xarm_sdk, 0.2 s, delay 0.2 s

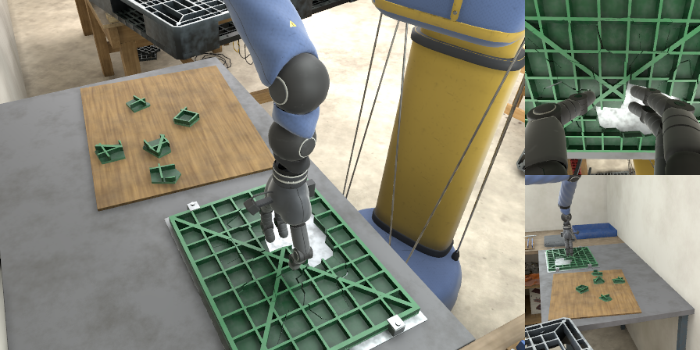R 749 57 58, 1 0 -100, -39 -92 0, 57, tips 0 -40 177, 15 39 178, -15 39 178. Base. Camera 1216 430 754, -55 -52 -65, -68 73 0
arm.set_servo_cartesian([749.2, 56.5, 58.0, 179.9, -0.5, -23.2])
arm.set_gripper_position(319)
arm.move_thumb(0.0, -40.5, 176.5)
arm.move_index(15.2, 39.0, 178.2)
arm.move_middle(-15.2, 39.4, 178.2)
base.move(0.0, 0.0, 0.0)

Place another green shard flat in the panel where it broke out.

arm.set_servo_cartesian([749.5, 54.9, 62.7, 179.9, -0.4, -23.9])
arm.set_gripper_position(321)
arm.move_thumb(0.0, -39.7, 176.5)
arm.move_index(15.2, 38.2, 178.2)
arm.move_middle(-15.2, 38.9, 178.4)
